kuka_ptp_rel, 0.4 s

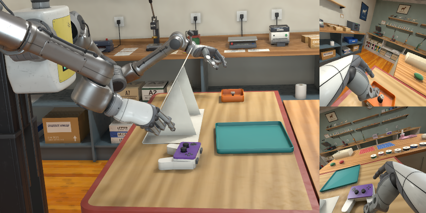R joints 3 109 -28 131 -166 13 -34, 474 -362 143, 28 68 -67, 92 -40 -2, 54, tips 11 3 134, 16 98 135, 7 47 80, -11 44 71. L joints 15 39 12 104 39 -63 66, 687 502 145, 53 -55 -64, -72 -70 0, 19, tips 15 -26 134, 16 -76 136, 7 -47 80, -11 -43 71. Torso joints 753. Base. Camera 615 -1648 553, -10 96 -26, 99 8 -6

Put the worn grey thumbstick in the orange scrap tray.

END
